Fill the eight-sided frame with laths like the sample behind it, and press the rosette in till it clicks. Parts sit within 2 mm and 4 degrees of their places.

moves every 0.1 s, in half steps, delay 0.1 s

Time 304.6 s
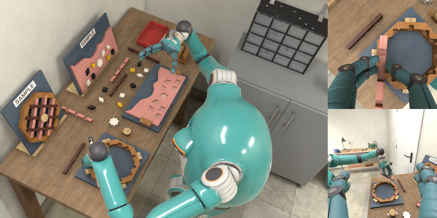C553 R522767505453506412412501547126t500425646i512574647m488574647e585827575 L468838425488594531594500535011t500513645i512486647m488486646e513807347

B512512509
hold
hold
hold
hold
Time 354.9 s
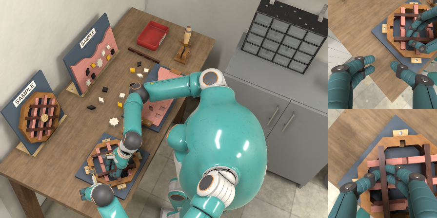C553 R487851427468594491469498595007t500489646i512513647m488514646e511815504 L475835398482587546593500536030t500525646i512477646m488477646e534808319

R500510500
R500506500
hold
hold
Rt500504499i500496499m500496499
Rt500501500i500500501m500499500
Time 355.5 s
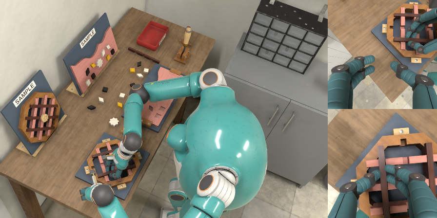C553 R487852427468594491469498595007t500489646i512513647m488514646e511815504 L475835398482587546593500536030t500525646i512477646m488477646e534808319

Rt500499500i500502500m500502500
Rt500498500i500503500m500503500
Rt500496500i500505500m500504500
Rt500490499i500509500m500508500
Ri500510500m500505500
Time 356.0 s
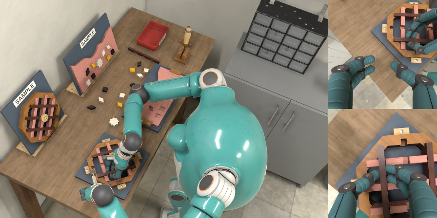C553 R487852427468594491468498595015t500485646i512515646m488518647e511816504 L475835398482587546593500536030t500525646i512477646m488477646e534809319

Rt500494499i500510500
Rt500498500
hold
R500490500
R500470500
